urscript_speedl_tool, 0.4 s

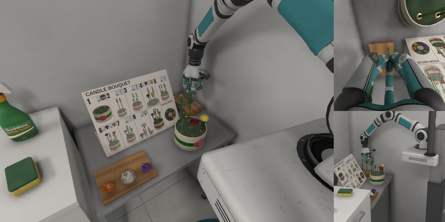R 144 464 755, 1 100 -9, -92 5 39, 7, tips 0 -13 147, 11 -4 147, 6 9 148, -6 9 147, -11 -4 147. Camera 628, 1 62 78, 100 -2 0

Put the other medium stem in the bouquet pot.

speedl(in_tool([0.004, -0.003, -0.049, 0.00, 0.00, 0.00]), a=5)
rq_move(244)
set_thumb([0.000, 0.000, 0.000])
set_index([0.000, 0.000, 0.000])
set_middle([0.000, 0.000, 0.000])
set_ring([0.000, 0.000, 0.000])
set_little([0.000, 0.000, 0.000])
